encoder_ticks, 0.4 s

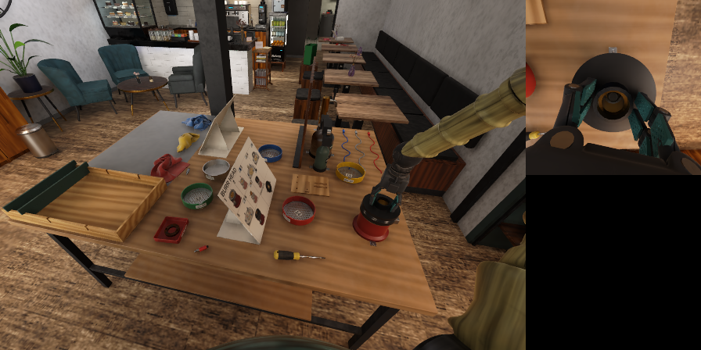R joints 147 45 -19 104 -44 -33 -140, 580 -654 170, 0 0 -100, -72 -70 0, 66. Torso joints 760. Base. Head -16 40. Camera 132 -25 818, 74 -21 -64, -27 -96 0
3717,2564,1831,3228,1548,1668,460,66,760,0,0,2048,1867,2503

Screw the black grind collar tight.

3717,2565,1831,3229,1548,1669,459,45,760,0,0,2048,1868,2503
